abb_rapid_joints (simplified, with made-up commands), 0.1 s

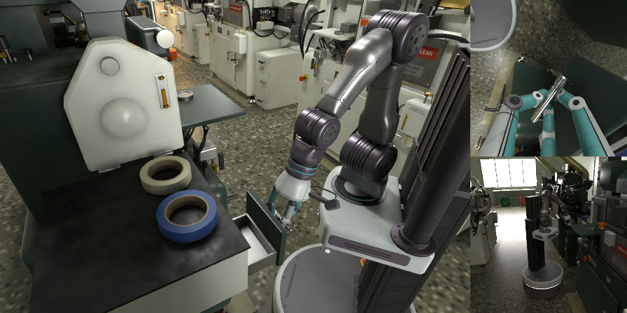R joints -55 0 136 24 6, 227 243 811, 19 27 -94, 61 72 33, 0, tips 0 -7 120, 4 2 122, -3 2 121. Torso joints 421. Camera 147 678 1287, 32 -76 -57, -93 -38 -2
MoveAbsJ [-55.4,0.4,135.9,24.2,5.6], v10, fine, tool0;
g_MoveTo 0.0;
Set_thumb [0.0,-6.9,120.1];
Set_index [3.7,2.2,121.6];
Set_middle [-2.8,1.6,121.1];
Set_torso [421.3];

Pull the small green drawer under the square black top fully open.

MoveAbsJ [-56.5,-4.5,140.0,28.8,6.8], v200, fine, tool0;
g_MoveTo 46.1;
Set_thumb [0.0,19.9,97.1];
Set_index [-29.8,-17.6,77.4];
Set_middle [30.2,-17.3,78.1];
